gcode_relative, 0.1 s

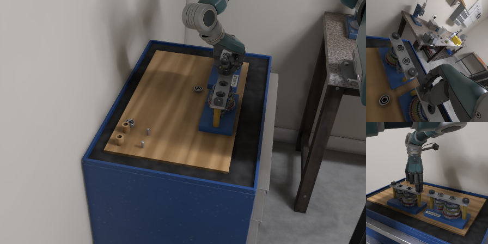R 421 -202 126, -2 -3 -100, -81 -58 3, 21, tips 15 27 125, 24 63 126, 6 64 126, -10 40 66, -21 39 59. Base. Camera 334 950 831, 14 -77 -62, -98 -21 3

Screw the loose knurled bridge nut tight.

G91 G1 X0.2 Y0.0 Z0.4 A0.2 B-0.5 C-9.5 S4.7
M100 (thumb) 0.1 7.9 -1.9
M100 (index) 0.1 -4.3 -0.8
M100 (middle) 0.0 -3.4 -0.8
M100 (ring) 0.1 0.4 -2.6
M100 (little) -0.3 1.0 -2.1
